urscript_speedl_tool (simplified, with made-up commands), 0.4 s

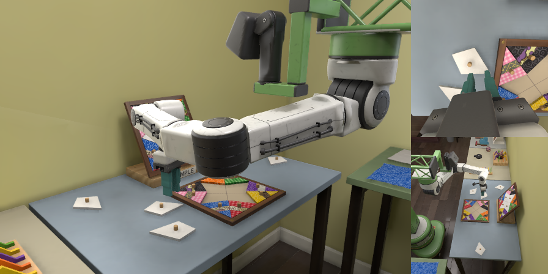R -98 389 858, 0 100 0, 53 0 85, 25. Base. Camera 1290, 0 26 97, 100 0 0

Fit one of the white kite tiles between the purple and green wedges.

speedl(in_tool([0.044, -0.045, 0.032, 0.00, 0.00, 0.00]), a=5)
rq_move(188)
set_base([0.000, 0.000, 0.000])
